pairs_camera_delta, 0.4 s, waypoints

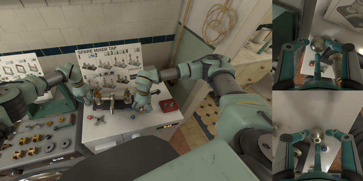R 39 106 699, 0 66 75, -18 74 -65, 51, tips 0 -34 146, 29 17 146, -29 17 147. L -314 64 736, 0 66 75, 47 -66 58, 51, tips 0 33 146, 30 -17 147, -28 -16 147. Base. Head -22 49. Camera 1484, 0 -66 -75

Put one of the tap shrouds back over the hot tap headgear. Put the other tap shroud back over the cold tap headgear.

R: position x=+0 y=+12 z=+14 rotation rx=+0.1 ry=+0.0 rz=+0.1 grip=-13 thumb thumb_x=+0 thumb_y=+7 thumb_z=+0 index index_x=-6 index_y=-3 index_z=+0 middle middle_x=+7 middle_y=-4 middle_z=+0 | L: position x=+0 y=+12 z=+15 rotation rx=+0.0 ry=+0.0 rz=+0.4 grip=-25 thumb thumb_x=+0 thumb_y=-8 thumb_z=+0 index index_x=-8 index_y=+5 index_z=+0 middle middle_x=+6 middle_y=+4 middle_z=+0 | base forward=+0 left=+0 turn_left=+0.0 | head pan=+0.1 tilt=+0.0
